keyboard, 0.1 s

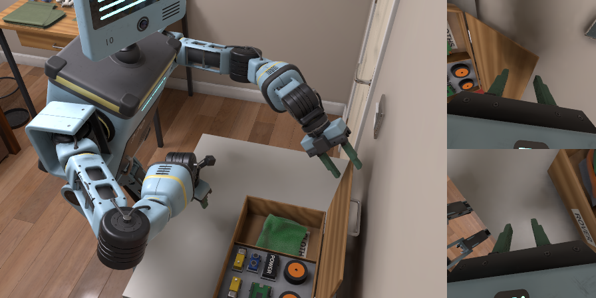R -95 980 808, 15 97 21, 81 0 -59, 40. L 298 759 726, 58 68 -45, 68 -71 -19, 53. Base. Camera 1096, -1 69 73, 100 2 0

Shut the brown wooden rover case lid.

L> d3 f4 s1
